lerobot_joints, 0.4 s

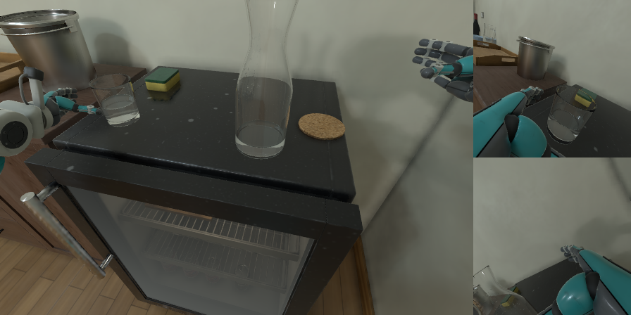R joints 79 57 -53 96 -88 22 -99, 471 -120 1075, 26 97 0, 97 -26 0, 63, tips 10 -25 70, 14 88 70, 2 88 71, -8 88 68, -21 83 54. L joints 24 63 6 91 51 -40 89, 452 382 962, 82 -45 -35, -48 -88 1, 63, tips 10 25 70, 14 -87 70, 3 -88 71, -8 -88 68, -20 -82 55. Torso joints 268. Camera 136 21 1166, 73 18 -66, 24 -97 0
{"right_j1.pos": 79.3, "right_j2.pos": 56.8, "right_j3.pos": -53.2, "right_j4.pos": 95.7, "right_j5.pos": -88.1, "right_j6.pos": 22.1, "right_j7.pos": -99.4, "right_grip.pos": 100, "right_thumb_x.pos": 9.9, "right_thumb_y.pos": -24.8, "right_thumb_z.pos": 69.8, "right_index_x.pos": 14.0, "right_index_y.pos": 87.6, "right_index_z.pos": 70.3, "right_middle_x.pos": 2.5, "right_middle_y.pos": 88.3, "right_middle_z.pos": 70.5, "right_ring_x.pos": -8.4, "right_ring_y.pos": 88.0, "right_ring_z.pos": 68.5, "right_little_x.pos": -20.6, "right_little_y.pos": 83.3, "right_little_z.pos": 54.0, "left_j1.pos": 24.3, "left_j2.pos": 63.3, "left_j3.pos": 6.2, "left_j4.pos": 90.8, "left_j5.pos": 50.7, "left_j6.pos": -39.9, "left_j7.pos": 88.9, "left_grip.pos": 100, "left_thumb_x.pos": 9.6, "left_thumb_y.pos": 24.7, "left_thumb_z.pos": 69.5, "left_index_x.pos": 13.7, "left_index_y.pos": -87.3, "left_index_z.pos": 69.9, "left_middle_x.pos": 2.8, "left_middle_y.pos": -87.7, "left_middle_z.pos": 70.6, "left_ring_x.pos": -8.1, "left_ring_y.pos": -87.9, "left_ring_z.pos": 67.9, "left_little_x.pos": -20.2, "left_little_y.pos": -82.4, "left_little_z.pos": 55.2, "t1.pos": 267.9}

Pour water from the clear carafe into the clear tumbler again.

{"right_j1.pos": 79.3, "right_j2.pos": 56.9, "right_j3.pos": -53.2, "right_j4.pos": 95.8, "right_j5.pos": -88.1, "right_j6.pos": 22.1, "right_j7.pos": -99.3, "right_grip.pos": 100, "right_thumb_x.pos": 10.0, "right_thumb_y.pos": -25.1, "right_thumb_z.pos": 69.3, "right_index_x.pos": 13.9, "right_index_y.pos": 87.6, "right_index_z.pos": 70.3, "right_middle_x.pos": 2.5, "right_middle_y.pos": 88.3, "right_middle_z.pos": 70.5, "right_ring_x.pos": -8.3, "right_ring_y.pos": 88.2, "right_ring_z.pos": 68.4, "right_little_x.pos": -21.0, "right_little_y.pos": 83.3, "right_little_z.pos": 53.8, "left_j1.pos": 35.0, "left_j2.pos": 60.5, "left_j3.pos": -3.7, "left_j4.pos": 74.3, "left_j5.pos": 57.2, "left_j6.pos": -34.1, "left_j7.pos": 75.3, "left_grip.pos": 100, "left_thumb_x.pos": 9.6, "left_thumb_y.pos": 24.7, "left_thumb_z.pos": 69.4, "left_index_x.pos": 13.6, "left_index_y.pos": -87.8, "left_index_z.pos": 70.5, "left_middle_x.pos": 2.7, "left_middle_y.pos": -88.3, "left_middle_z.pos": 71.2, "left_ring_x.pos": -8.1, "left_ring_y.pos": -87.9, "left_ring_z.pos": 67.9, "left_little_x.pos": -20.2, "left_little_y.pos": -83.4, "left_little_z.pos": 54.7, "t1.pos": 267.9}
